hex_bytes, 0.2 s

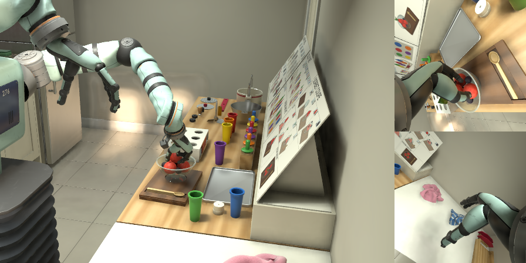R -184 234 726, 0 100 0, 98 0 -18, 81, tips 13 -10 103, 18 89 104, 3 90 105. L -54 592 1257, -44 83 35, -89 -34 -30, 16, tips 13 -19 105, 13 -59 105, 5 -37 63. Base. Camera 697, 1 36 93, 100 -3 0

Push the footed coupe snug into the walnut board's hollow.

7F97FC8008008008000008008008008008008008008008007CA7DC85E800800800CD3800800800800800800800800800800800800
